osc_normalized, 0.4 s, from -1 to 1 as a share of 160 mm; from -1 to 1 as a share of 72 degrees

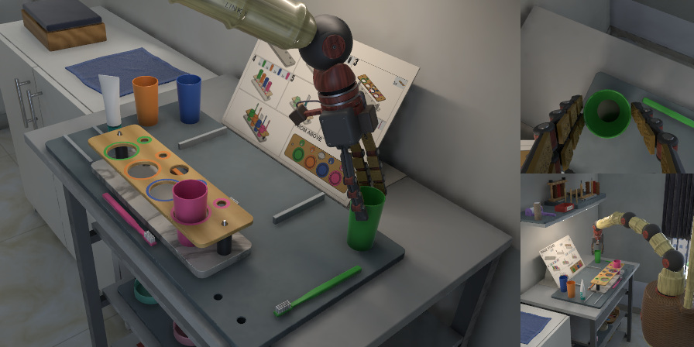R 523 -762 945, 5 -37 -93, -100 -10 -1, 65. Base. Camera -259 -968 1519, 73 39 -56, 49 -87 5

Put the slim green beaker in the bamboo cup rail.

[-0.004, 0.001, 0.003, 0.000, 0.000, 0.000, 0.19, 0.000, 0.000, 0.000]
